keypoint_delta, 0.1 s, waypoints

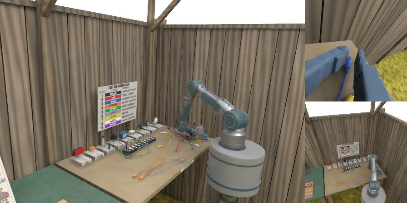R 498 738 1885, 91 36 18, 24 -13 -96, 16. Base. Camera 1619, 1 23 97, 100 -5 0

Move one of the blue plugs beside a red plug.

R503513505502499493500499492 B500499500
